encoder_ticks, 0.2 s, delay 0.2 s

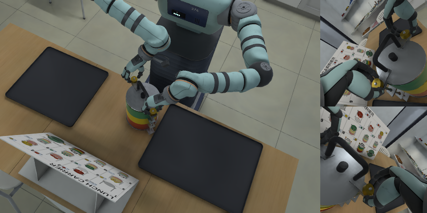R joints 126 44 -94 107 -138 120 -91, 524 -69 183, 0 0 -100, 73 -68 0, 27, tips 12 19 104, 20 59 105, 5 59 105. L joints 98 52 -63 85 113 -72 18, 624 60 185, 1 0 -100, -55 84 0, 22, tips 13 -22 104, 20 -56 105, 5 -57 105. Torso joints 137. Base. Camera 1118 222 1125, -48 -13 -87, -40 91 8
3483,2546,983,3267,473,3410,1012,27,12,19,104,20,59,105,5,59,105,3165,2637,1326,3015,3332,1228,2250,22,13,-22,104,20,-56,105,5,-57,105,137,0,0,2048

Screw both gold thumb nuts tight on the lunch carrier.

3483,2546,983,3267,474,3411,1012,27,12,19,104,20,59,105,5,59,105,3164,2637,1326,3015,3332,1228,2250,27,13,-19,104,20,-58,105,5,-58,105,137,0,0,2048
